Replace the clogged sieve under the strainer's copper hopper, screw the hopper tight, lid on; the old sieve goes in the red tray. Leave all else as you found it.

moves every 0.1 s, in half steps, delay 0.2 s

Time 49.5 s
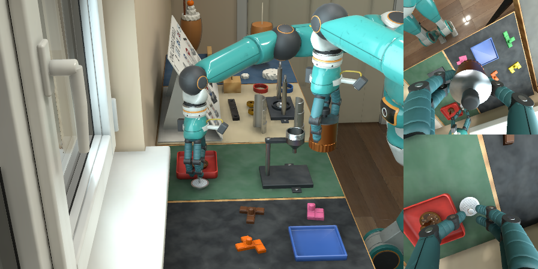C526 R494696585503599489472490404014t500484645i512515647m488515647e551629636 L561642540500600500453500412049t500533645i512466646m488469646e597591474

Rt500505500i500494500m500494500
Rt500500499i500500499m500494500
Rt500503499i500497498m500499499
Rt500506497i500494497m500497498
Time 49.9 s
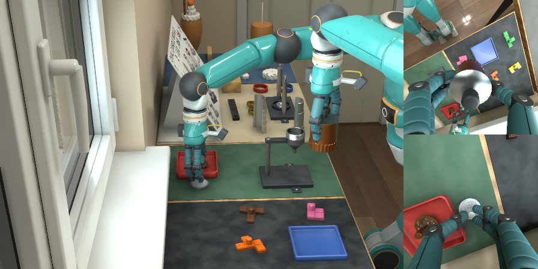C526 R494697585503599489472490405005t500488646i512511648m488508647e551630636 L561642540500600500453500412049t500533645i512466646m488469646e597591475

Rt500510496i500491497m500496497
Rt500506498i500493498m500498499
Rt500503499m500501500
hold
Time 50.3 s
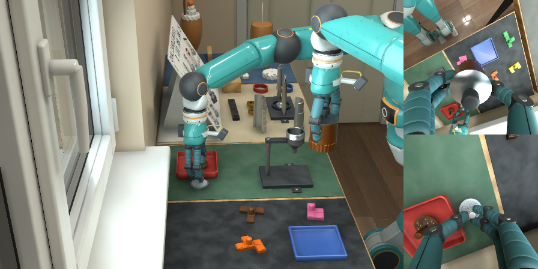C526 R494697585503599489472490405001t500490645i512512647m488504645e551630636 L561642540500600500453500412049t500533645i512466646m488469646e597591474

hold
R500498500
R500492500
R500482500
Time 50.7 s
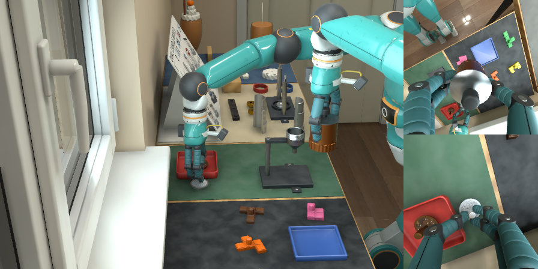C526 R494697585503599489472490405003t500489645i512511647m488506645e551630636 L561642540500600500453500412049t500533645i512466646m488469646e597591474

R500474500
R500470500
R500480500
R500492500
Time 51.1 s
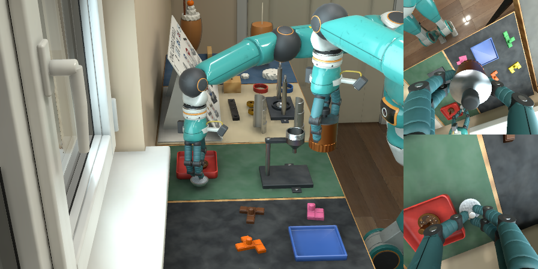C526 R494693585503599489472490405003t500489645i512511647m488506645e551627637 L561642540500600500453500412049t500533645i512466646m488469646e597591474

hold
hold
R516480501500492500500
R531458504500486500500e493460544
